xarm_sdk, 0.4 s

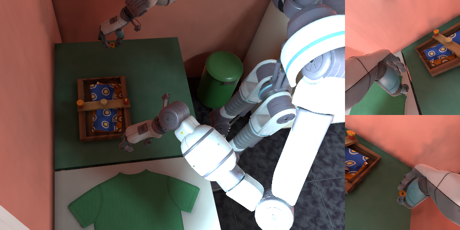R 592 -388 77, 0 1 -100, 100 -7 0, 19, tips 21 37 153, 34 74 155, 9 77 154. L 533 169 135, -1 0 -100, -100 -9 1, 43, tips 21 -27 153, 34 -90 154, 9 -90 154. Base. Camera 619 727 1349, -17 -48 -86, -98 16 11
right.set_servo_cartesian([591.7, -388.3, 76.8, 180.0, -0.5, 86.0])
right.set_gripper_position(133)
right.move_thumb(20.9, 36.6, 153.4)
right.move_index(33.9, 74.0, 154.6)
right.move_middle(8.7, 77.1, 154.1)
left.set_servo_cartesian([533.1, 169.4, 135.4, 179.6, 0.1, -84.8])
left.set_gripper_position(306)
left.move_thumb(21.1, -26.5, 153.3)
left.move_index(33.8, -89.6, 154.3)
left.move_middle(8.7, -89.9, 154.1)
base.move(0.0, 0.0, 0.0)

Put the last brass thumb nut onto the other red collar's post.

right.set_servo_cartesian([586.5, -334.9, 117.4, 180.1, -0.6, 100.1])
right.set_gripper_position(24)
right.move_thumb(23.9, 56.7, 147.5)
right.move_index(32.0, 65.0, 151.6)
right.move_middle(8.7, 68.1, 151.1)
left.set_servo_cartesian([533.2, 169.4, 134.9, 179.6, 0.1, -84.8])
left.set_gripper_position(310)
left.move_thumb(21.1, -26.3, 153.3)
left.move_middle(8.6, -89.9, 154.0)
base.move(-0.2, 0.0, 0.0)
